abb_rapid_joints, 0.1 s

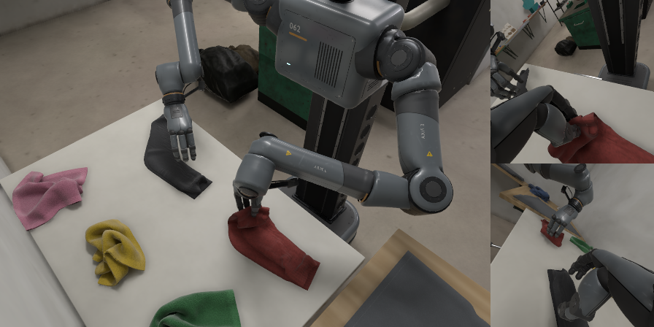R joints 50 99 -82 138 81 -8 -10, 439 -182 202, 12 21 -97, 52 82 25, 57, tips 17 10 124, 27 83 125, 6 84 125, -16 84 121. L joints 38 48 -46 117 83 -86 -57, 443 89 175, 11 17 -98, 51 84 20, 4, tips 17 -35 123, 24 -55 125, 6 -55 125, -13 -50 121. Torso joints 639. Base. Camera 840 459 953, -47 -48 -74, -71 71 0
T_ROB_R: MoveAbsJ [50.3,98.8,-82.2,138.2,81.5,-8.0,-9.8], vmax, fine, tool0;
T_ROB_R: g_MoveTo 57.2;
T_ROB_R: Set_thumb [16.8,10.1,123.6];
T_ROB_R: Set_index [26.9,83.4,125.1];
T_ROB_R: Set_middle [5.6,84.1,124.8];
T_ROB_R: Set_ring [-15.9,84.2,121.0];
T_ROB_L: MoveAbsJ [37.9,47.6,-46.4,116.5,82.8,-86.1,-57.4], vmax, fine, tool0;
T_ROB_L: g_MoveTo 4.0;
T_ROB_L: Set_thumb [17.1,-34.8,123.4];
T_ROB_L: Set_index [24.2,-55.5,125.2];
T_ROB_L: Set_middle [5.6,-55.2,125.1];
T_ROB_L: Set_ring [-12.8,-49.6,121.4];
Set_torso [638.7];
Set_base [0.0,0.0,0.0];

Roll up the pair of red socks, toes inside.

T_ROB_R: MoveAbsJ [50.3,98.8,-82.2,138.2,81.3,-8.0,-9.7], vmax, fine, tool0;
T_ROB_R: g_MoveTo 57.0;
T_ROB_R: Set_thumb [16.9,9.7,123.6];
T_ROB_R: Set_index [27.0,83.2,125.1];
T_ROB_R: Set_middle [5.6,84.4,124.8];
T_ROB_R: Set_ring [-16.1,84.7,121.0];
T_ROB_L: MoveAbsJ [34.7,49.4,-40.7,114.0,90.2,-84.3,-60.3], vmax, fine, tool0;
T_ROB_L: g_MoveTo 0.0;
T_ROB_L: Set_thumb [18.1,-50.8,118.4];
T_ROB_L: Set_index [23.2,-44.5,121.1];
T_ROB_L: Set_middle [5.6,-49.4,122.7];
T_ROB_L: Set_ring [-12.8,-47.6,120.4];
